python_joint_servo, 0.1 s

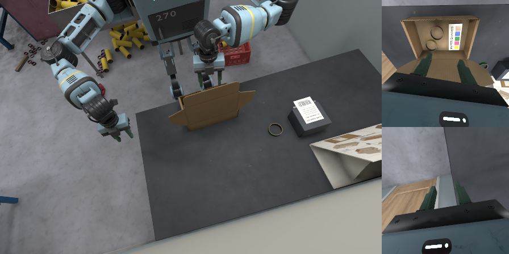R joints 101 54 -82 86 79 -81 31, 574 -368 920, 14 1 -99, -1 100 1, 45. L joints 109 21 -81 103 79 -94 66, 488 41 1005, 18 -4 -98, 24 97 0, 62. Torso joints 443. Base. Camera 984 -81 1692, -43 0 -90, 25 96 -12
right.servo_j([1.754, 0.945, -1.422, 1.502, 1.385, -1.420, 0.549])
right.gripper.move(0.045)
left.servo_j([1.909, 0.372, -1.417, 1.790, 1.378, -1.641, 1.155])
left.gripper.move(0.062)
torso.move(0.443)
base.move(0.000, 0.000, 0.000)

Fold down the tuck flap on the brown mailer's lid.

right.servo_j([1.754, 0.945, -1.423, 1.501, 1.385, -1.420, 0.548])
left.servo_j([1.972, 0.419, -1.344, 1.748, 1.505, -1.711, 0.937])
left.gripper.move(0.059)
